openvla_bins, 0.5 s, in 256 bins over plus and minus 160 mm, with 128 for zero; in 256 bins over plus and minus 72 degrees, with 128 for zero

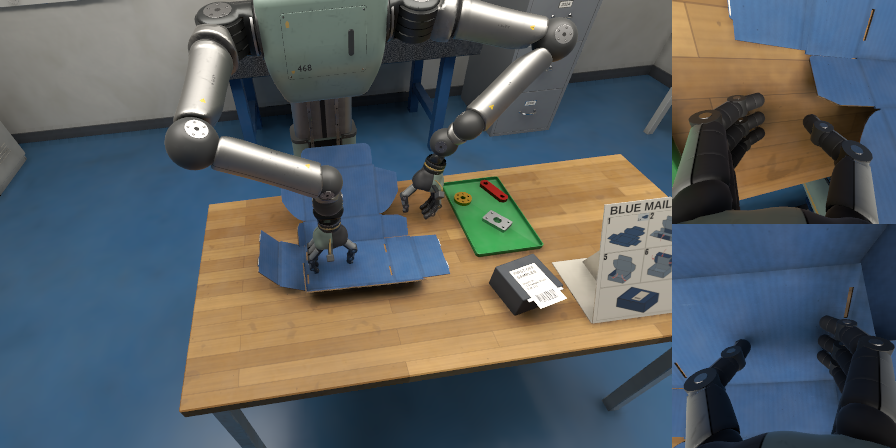R -10 105 1070, 5 69 72, -99 10 -3, 79, tips 0 -49 145, 23 48 147, 0 48 147, -23 48 147. L 249 -47 1174, -20 75 63, -97 -9 -20, 44, tips 0 32 145, 23 -30 146, 0 -30 146, -23 -30 147. Base. Camera 869, -4 -69 -72

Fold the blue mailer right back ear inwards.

128 135 135 128 128 128 162 128 128 128 128 128 128 128 128 128 128 128 128 117 159 104 120 128 127 91 128 128 128 128 128 128 128 128 128 128 128 128 128 128 128
